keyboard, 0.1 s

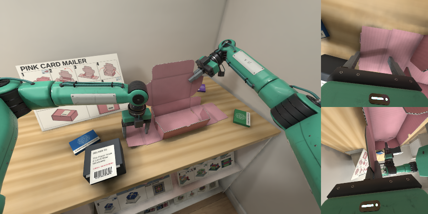R 146 303 574, -78 55 -29, 35 0 -94, 3. L -110 467 379, -14 99 -5, 92 15 35, 86. Base. Camera 488, 0 64 77, 100 0 0

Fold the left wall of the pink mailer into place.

R> d1 f1 s2 x3 L> d1 r2 w1 k1 j3 x10
